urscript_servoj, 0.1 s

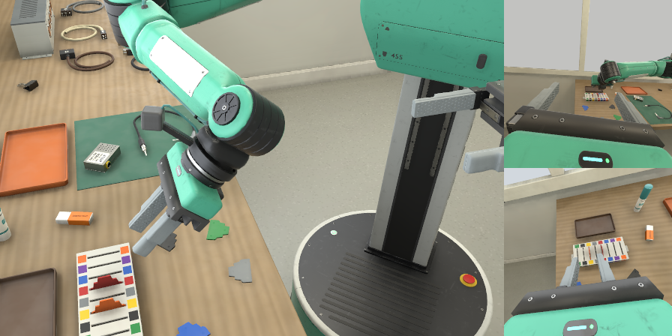R joints 81 35 -87 96 -141 100 103, 708 -253 951, 49 -49 -72, -71 -71 0, 35. L joints 25 12 -10 132 -127 68 -14, 552 69 1122, 61 -79 -7, -79 -61 -7, 110. Torso joints 606. Camera 1048 92 1418, -70 -37 -61, -47 88 0
servoj([1.4171, 0.6132, -1.5235, 1.6816, -2.4534, 1.7454, 1.7930]) # right
rq_move(173) # right
servoj([0.4439, 0.2034, -0.1671, 2.2986, -2.2131, 1.1784, -0.2469]) # left
rq_move(0) # left
set_torso([0.606])

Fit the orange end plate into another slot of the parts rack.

halt
